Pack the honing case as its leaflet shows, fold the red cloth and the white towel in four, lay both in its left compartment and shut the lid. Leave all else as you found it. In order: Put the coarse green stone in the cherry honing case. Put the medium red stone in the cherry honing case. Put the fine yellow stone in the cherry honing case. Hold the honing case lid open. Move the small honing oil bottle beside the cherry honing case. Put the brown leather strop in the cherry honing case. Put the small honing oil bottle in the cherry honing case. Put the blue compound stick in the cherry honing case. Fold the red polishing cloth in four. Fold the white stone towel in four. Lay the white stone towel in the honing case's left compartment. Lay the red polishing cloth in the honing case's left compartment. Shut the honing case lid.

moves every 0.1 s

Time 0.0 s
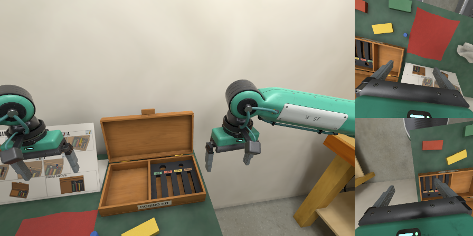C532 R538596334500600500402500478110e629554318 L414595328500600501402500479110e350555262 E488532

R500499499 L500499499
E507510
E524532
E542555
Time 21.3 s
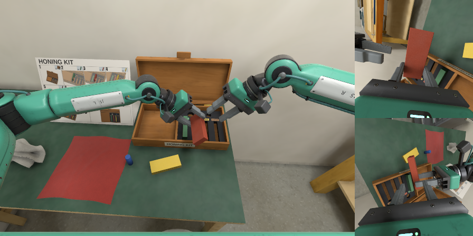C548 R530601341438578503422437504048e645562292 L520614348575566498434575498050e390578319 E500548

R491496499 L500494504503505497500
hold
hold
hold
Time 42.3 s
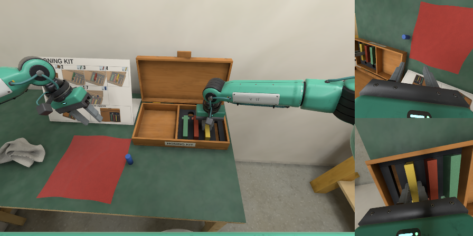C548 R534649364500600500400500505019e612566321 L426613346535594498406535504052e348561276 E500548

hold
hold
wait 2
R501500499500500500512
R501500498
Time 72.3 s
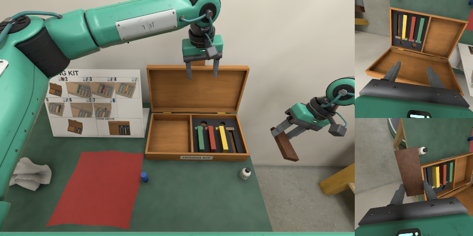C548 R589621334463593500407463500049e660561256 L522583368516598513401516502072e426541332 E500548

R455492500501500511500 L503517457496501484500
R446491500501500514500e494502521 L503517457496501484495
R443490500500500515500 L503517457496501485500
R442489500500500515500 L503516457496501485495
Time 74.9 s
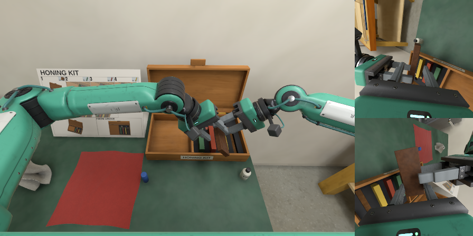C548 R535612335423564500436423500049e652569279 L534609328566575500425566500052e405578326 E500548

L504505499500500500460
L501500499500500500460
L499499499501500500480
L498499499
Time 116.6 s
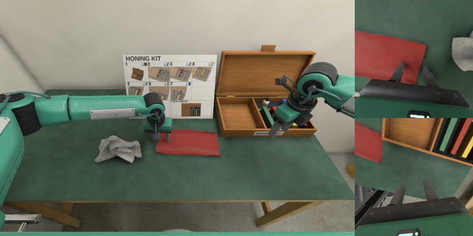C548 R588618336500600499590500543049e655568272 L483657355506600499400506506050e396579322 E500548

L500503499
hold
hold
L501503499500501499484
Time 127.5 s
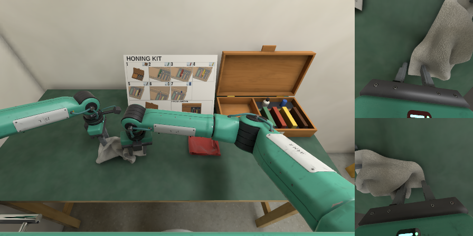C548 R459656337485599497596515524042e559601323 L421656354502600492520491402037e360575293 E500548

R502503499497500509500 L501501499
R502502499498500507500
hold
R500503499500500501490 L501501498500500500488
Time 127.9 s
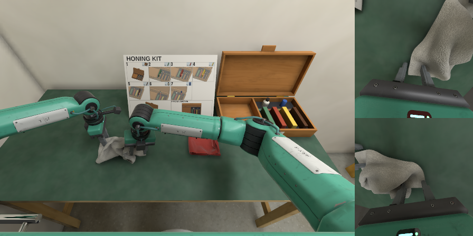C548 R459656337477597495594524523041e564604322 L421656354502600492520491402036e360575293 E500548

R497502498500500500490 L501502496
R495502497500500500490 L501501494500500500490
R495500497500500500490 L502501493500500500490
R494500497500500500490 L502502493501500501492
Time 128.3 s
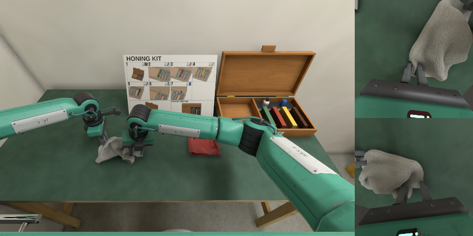C548 R457656336477597495594524523023e562604322 L422656352503600491520491402009e359575292 E500548

R494501497500500500490 L502502492501500501493
R496501498500500500490 L501502493500500500500
R499500499500500500490 L501502496
R501501499500500499494
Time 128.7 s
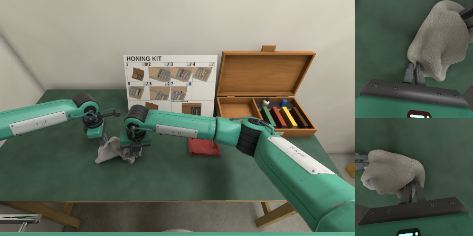C548 R455656336477597495594524523003e560604322 L422656351502600492520492402007e358575291 E500548

R501501499500500499494
R501501499500500500495
hold
hold
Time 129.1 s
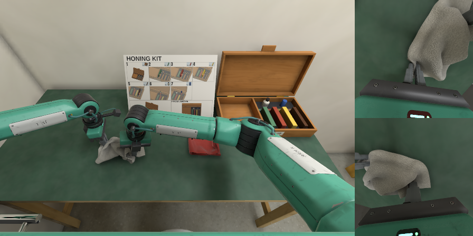C548 R455656336476597495594524524000e560604322 L422656350502600492520492402007e358575291 E500548

R502492500500500498508
R504484500501501496529
R507476501502501493500
R510472502502500490516
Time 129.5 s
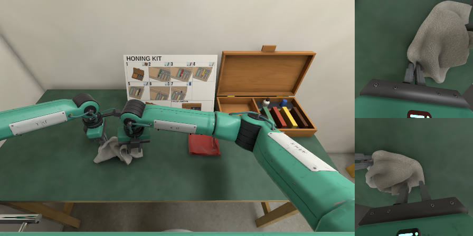C548 R457649336484599496596517523039e559600324 L422656350502600492520492402007e358575291 E500548

R510476501502500490500
R508484501502501493500
R505492500501500496500
hold
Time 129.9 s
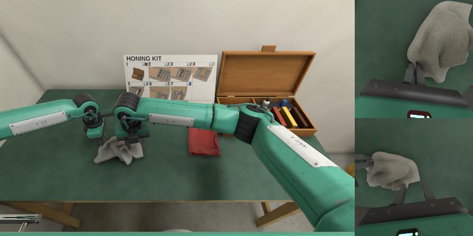C548 R460643337493600498597507523042e556594327 L422656350502600492520492402007e359575291 E500548

hold
hold
hold
R500506499
R500514500
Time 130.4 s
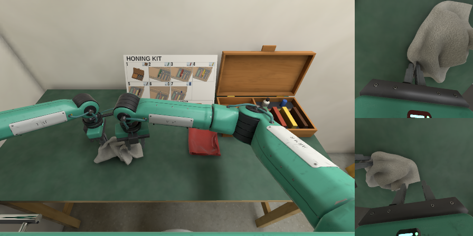C548 R460645337493600498597507523042e556594326 L422656350502600492520492402007e359575291 E500548

R500522500500500501500
R500526500
R501524500
R500517500
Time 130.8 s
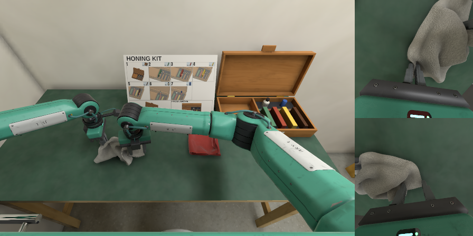C548 R459655337492600498597508523042e556599324 L422656350502600492520492402007e359575291 E500548

R501509500
R501503499
hold
R501500499500500500500
R501501499
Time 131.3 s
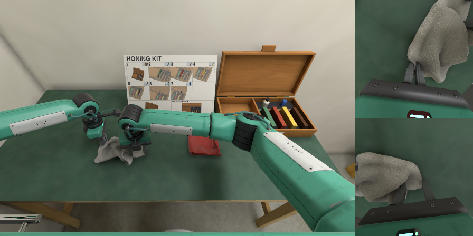C548 R459657337492600498597508523042e556600324 L422656350502600492520492402007e358575291 E500548

R501502499499500503500
R501502499499500505500
R501503499499500506500
R501503499498500506500
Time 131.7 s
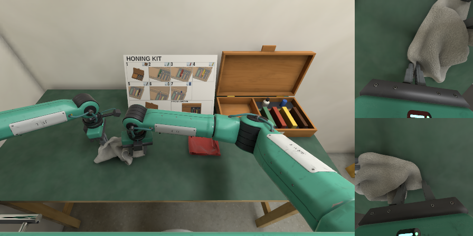C548 R459657337485599497596516523042e559602324 L422656351502600492520492402007e358575291 E500548

hold
R501503499500500502490
R498503499500500501490
R496502498500500500490
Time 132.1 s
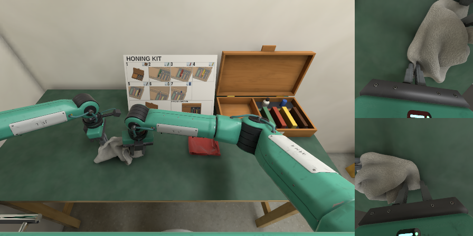C548 R458657337482598496596518523024e560603323 L422656351502600492520492402007e358575291 E500548

R494501497500500500490
R494500497500500501490
R494500498500500501490
R495500498500500500485
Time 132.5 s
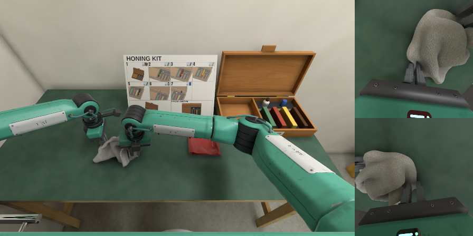C548 R456657337482598496596518523002e558603323 L422656350502600492520492402007e358575291 E500548

hold
hold
hold
R503491500500500500507
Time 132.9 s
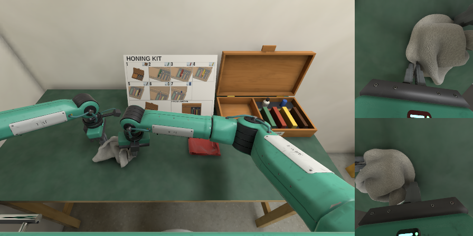C548 R455657336482598496596518523000e557603323 L422656350503600492520492402007e359575291 E500548

R505482500500500499529
R508473501501500496500
R509468501502500494519
R507472501502500494500
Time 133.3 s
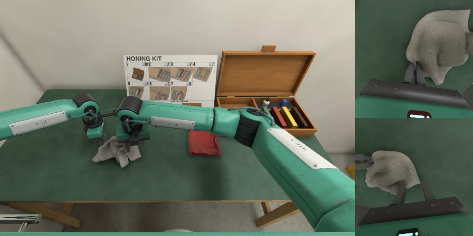C548 R458645337488599498597512523042e557597325 L422656350502600492520492402007e358575291 E500548

R506480500501500495500
R503490499
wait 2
R501500499
hold
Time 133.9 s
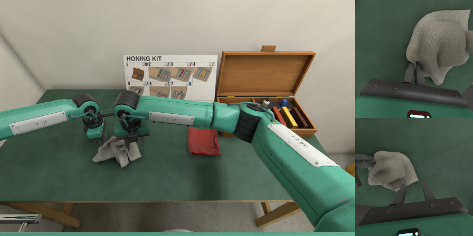C548 R459642337492600498597508523042e556593327 L422656350503600492520492402007e359575291 E500548

R501500499
hold
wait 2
R500507499500497500500
R499516499500494499500
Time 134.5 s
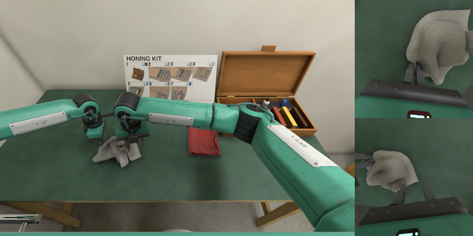C548 R459645337492600498596508526042e556594327 L422656350502600492520492402007e358575291 E500548

R498524498501491499500
R497528498501490500500
R498526498500491500500
R499520499500493499500
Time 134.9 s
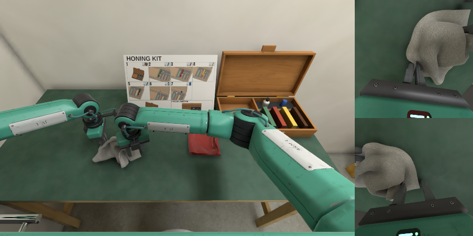C548 R458656337494600497592507539042e554597325 L422656350502600492520492402007e359575291 E500548

R500510499501496500500
hold
hold
hold
hold
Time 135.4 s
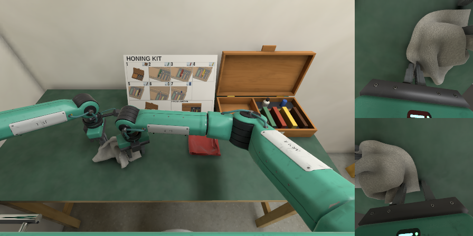C548 R458657336493600498591507541042e554598325 L422656350502600492520492402007e359575291 E500548

R500501499
R500502499
R501502499
R501502499
hold
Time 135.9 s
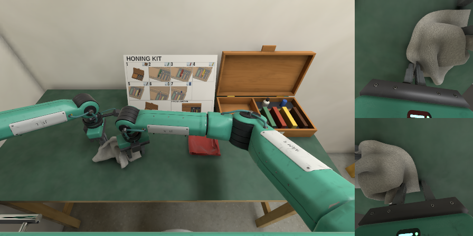C548 R458658337493600498591507541042e554598325 L422656350502600492520492402007e358575291 E500548

R500503499500500500485
R499503498
R497502497500500500477
R496502497
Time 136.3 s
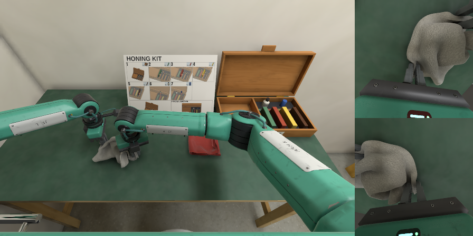C548 R457658336493600498591507541013e553598325 L422656351503600492520492402007e359575291 E500548

R495503497500500499493
R494502496500500499493
R495502496
R497503497
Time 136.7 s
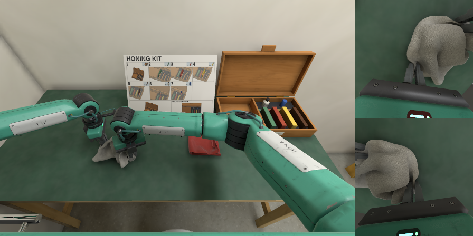C548 R454658335494600498591507541006e550598324 L422656350502600492520492402007e358575291 E500548

hold
hold
R502493499500498500500 L501493499501500500500
R503481500501497500500 L502482499502500500500
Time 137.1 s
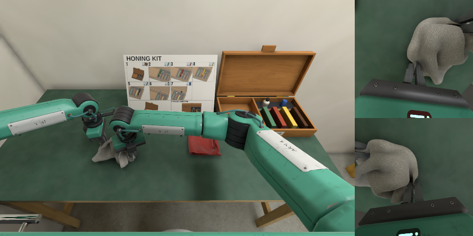C548 R454656335494600498590507542005e550598324 L422654350503600493520492402007e358575290 E500548

R506464501502494499490 L503464500504501499500
R509449503502491499500 L504450501506501498500
R514442505502487500500 L506444501505502498500
R517444507501484502500 L507445502503502498500
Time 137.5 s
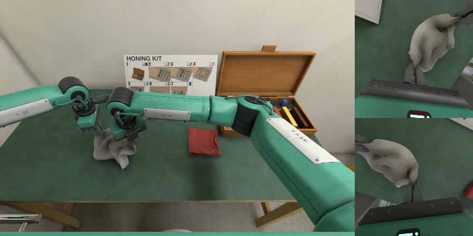C548 R459635337494600500583505556004e554587329 L424634351505600499517499401007e355569287 E500548

R518447509501481503500 L509448503501503497500
R520448510502479503500 L509449503500503497500e500484503
R522450511502477503500 L510451502500504497500e502482506
R523450512502476503500 L511451501501504497500
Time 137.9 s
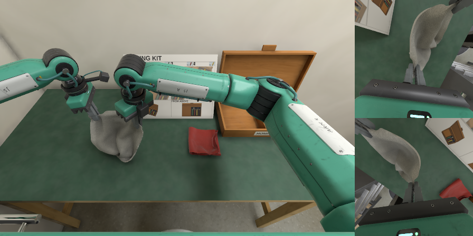C548 R467612342489599500561506579004e563574332 L427612352510600500512499401007e355560288 E500548

R524452512502475503500 L512453501501504497500
R524453513503474503500 L512454501500504497500
R524459514503474503500 L512459501500504497500
R523463514503475503500 L512464501501504497500
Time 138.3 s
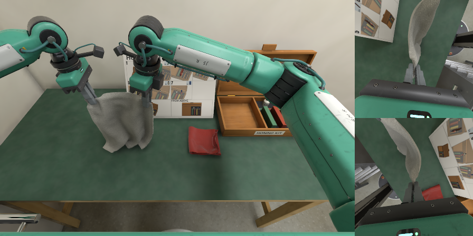C548 R477593348485599500528504596004e573565333 L432593353514599500506499400007e356555290 E500548

R521468513503477502500 L511469500501504498500
R519472512503479502500 L510473499500503498500
R514480508503484501500 L508480499500502499500
R510486505502490501500 L505486499500502499500
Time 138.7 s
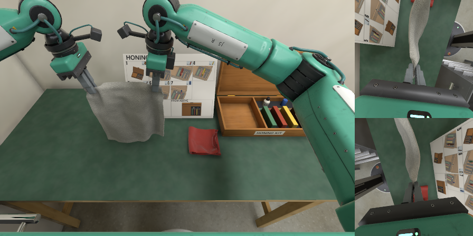C548 R484583353483599500501501600004e578559333 L435583353516599500502500400007e358551293 E500548

R505493502501495500500 L503493499
hold
R501500499500499500500
hold
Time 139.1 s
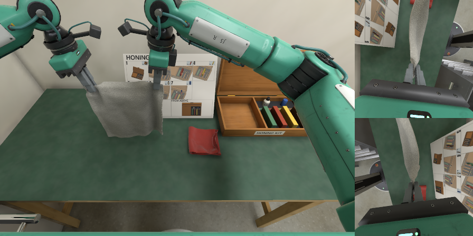C548 R484582354483599499498500600004e579558333 L436582353517598500501499400007e359551293 E500548

hold
hold
hold
hold
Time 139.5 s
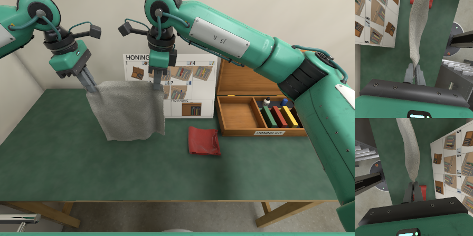C548 R484582354483599499498500600004e579558333 L436582353517599500501499400007e359551294 E500548

hold
hold
hold
hold
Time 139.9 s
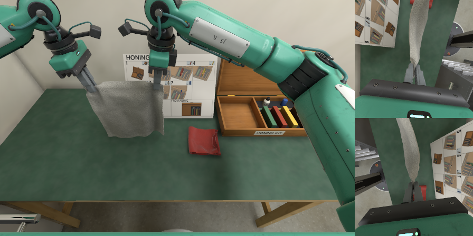C548 R484582354483599499498500600004e579558333 L436582353517599500501499400007e359551293 E500548

hold
hold
hold
hold
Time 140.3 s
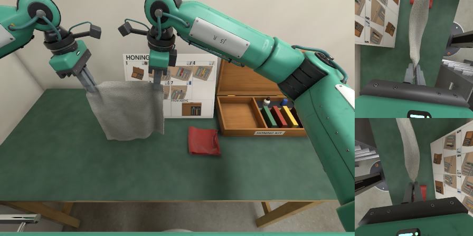C548 R484582354483599499498500600004e579558333 L436582353517599500501499400007e359551293 E500548

hold
hold
hold
hold
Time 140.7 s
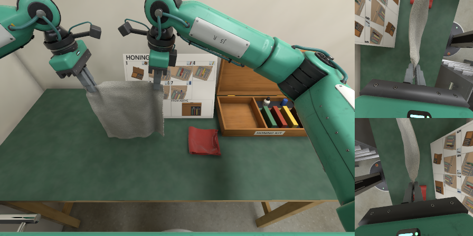C548 R484582354483599499498500600004e579558333 L436582353517599500501499400007e359551293 E500548

hold
hold
hold
hold
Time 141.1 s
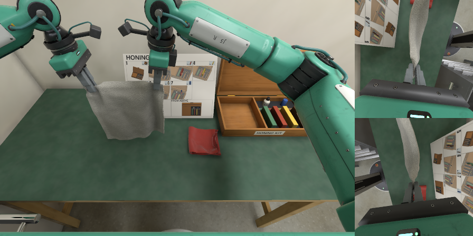C548 R484582354483599499498500600004e579558333 L436583353517599500501499400007e359551293 E500548

hold
hold
hold
hold
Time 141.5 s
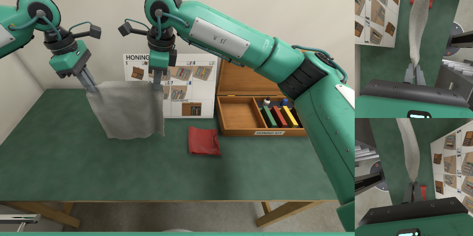C548 R484582354483599499498500600004e579558333 L436583353517599500501499400007e359551293 E500548

hold
hold
hold
hold
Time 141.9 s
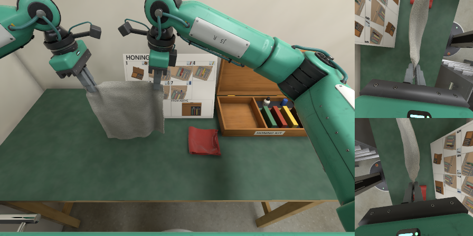C548 R484582354483599499498500600004e579558333 L436583353517599500501499400007e359551293 E500548

hold
hold
hold
hold
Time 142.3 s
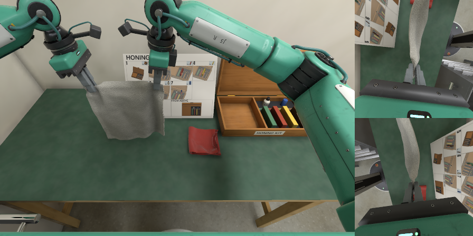C548 R484582354483599499498500600004e579558333 L436583353517599500501499400007e359551293 E500548

hold
hold
hold
hold
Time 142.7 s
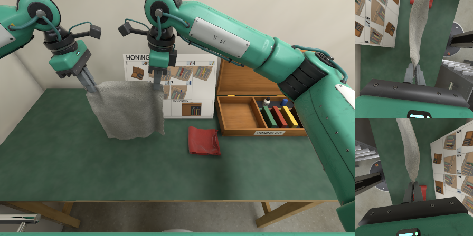C548 R484582354483599499498500600004e579558333 L436583353517599500501499400007e359551293 E500548

hold
hold
hold
hold
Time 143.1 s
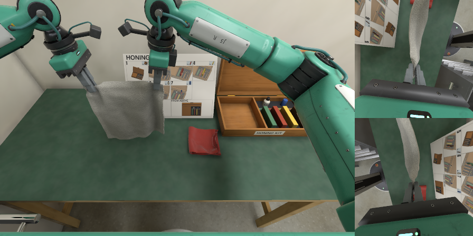C548 R484582354483599499498500600004e579558333 L436583353517599500501499400007e359551293 E500548

R503503495 L500503495e497499497
R504509490 L498509490
R505516480 L498515480
R505523472 L498521472
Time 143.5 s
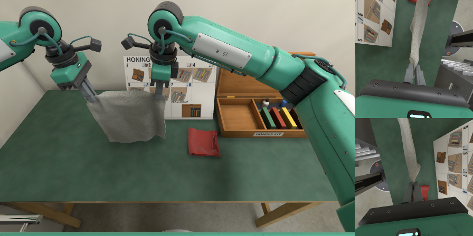C548 R486590348483599499498500600004e582562332 L435590347517599500501500400007e356554290 E500548

R503524468 L499523468
R502525466 L501524465
R501527466 L502526465
R502528467 L502528467
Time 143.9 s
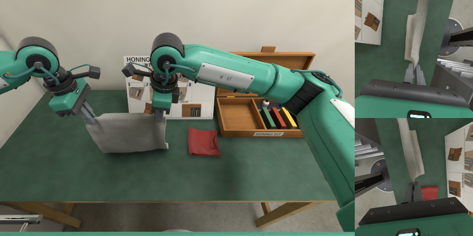C548 R486601334483599500498500600004e585569331 L434601334517599500501500400007e351558281 E500548

R502529468 L501529468
R502530469 L501528468
R502530469 L501529468
R501529469 L502529469
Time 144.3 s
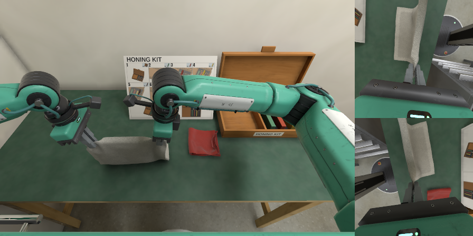C548 R486614321483598499498500600004e587578329 L435615320517599500501500400007e347562273 E500548

R501528470 L501527470
R501526472 L501525472
R502520478 L501520478
R502513486 L501513485
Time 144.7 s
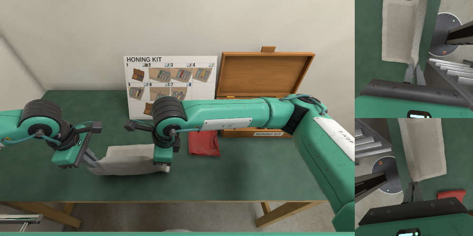C548 R487624311483598499498500600004e587585328 L435625310517599500501500400007e345565266 E500548

R501505494 L501505493
R501502498
R501500499
hold
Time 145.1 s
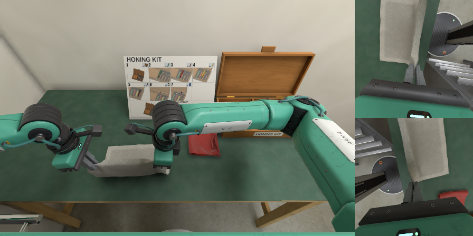C548 R487626310483598499498501600004e586586327 L435625309517599500501500400007e344565265 E500548

hold
hold
R501498499
hold
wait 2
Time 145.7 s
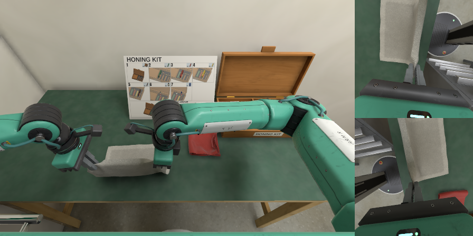C548 R487625310483598499498501600004e586586327 L435625309517599500501500400007e344565265 E500548

R500501505499500500500 L501501505499500500500e502498507
R500503512497500500500 L501504512497499500500
R501508523494499500500 L500507523494499500500
R500512531492499500500 L500512530491499500500
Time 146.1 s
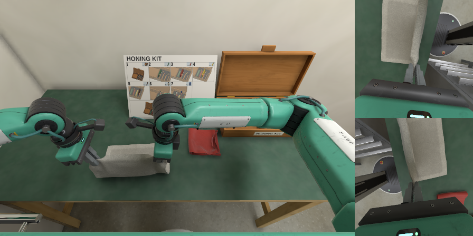C548 R486626316483598495498505600004e587586327 L435626315517598495502495400007e346564270 E500548

R500518535491499500500 L500518534490499500500
R500521535491499500500 L500522533491499500500
R500526532492500500500 L500526531492500500500
R499529529492500500500 L500529528492500500500
